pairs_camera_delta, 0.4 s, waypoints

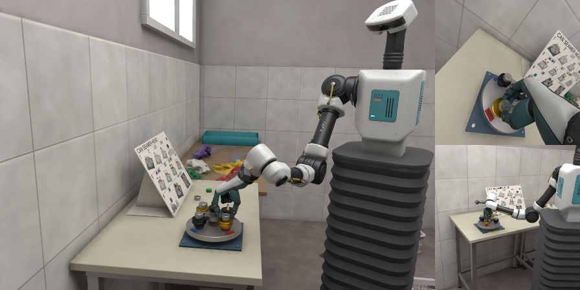R 29 226 1067, -1 98 20, -93 -8 36, 21, tips 11 29 124, 24 65 125, 6 65 124, -10 40 61, -21 39 55. Base. Camera 1379, 2 -98 -20

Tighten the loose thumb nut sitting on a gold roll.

position x=-1 y=+0 z=+0 rotation rx=-0.4 ry=+33.3 rz=+7.0 grip=-18 thumb thumb_x=+10 thumb_y=+29 thumb_z=-12 index index_x=-3 index_y=-18 index_z=-6 middle middle_x=+0 middle_y=-13 middle_z=-5 ring ring_x=+0 ring_y=+1 ring_z=-3 little little_x=+0 little_y=+1 little_z=-3 | base forward=+0 left=+0 turn_left=+0.0
